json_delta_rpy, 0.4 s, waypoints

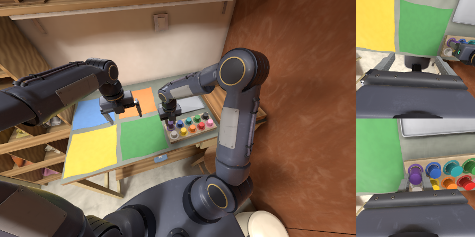R 453 -131 74, -1 0 -100, -1 -100 0, 31. L 441 67 228, 0 0 -100, 0 -100 0, 110. Base. Camera 43 -26 675, 57 -21 -80, -34 -94 0

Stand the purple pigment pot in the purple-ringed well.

{"right": {"position": {"x": -1.5, "y": 0.5, "z": -16.6}, "grip": 0.25}, "left": {"position": {"x": -0.1, "y": -0.2, "z": 0.0}, "rotation": {"roll": 0.0, "pitch": 0.1, "yaw": 0.0}}}
